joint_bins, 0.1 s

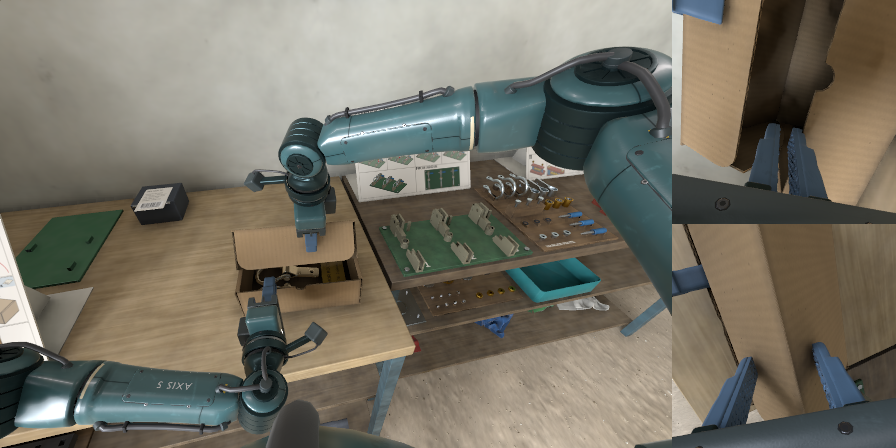R joints 107 12 -111 86 93 -68 -17, 526 -8 183, 28 2 -96, 96 1 28, 52. L joints 54 28 -106 113 -37 -95 16, 471 77 99, 100 3 -9, -9 -1 -100, 10. Torso joints 420. Base. Camera 113 -10 539, 77 -9 -63, -12 -99 0

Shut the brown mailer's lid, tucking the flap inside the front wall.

129 129 125 136 117 132 139 117 128 128 128 128 128 128 128 26 128 128 128 128
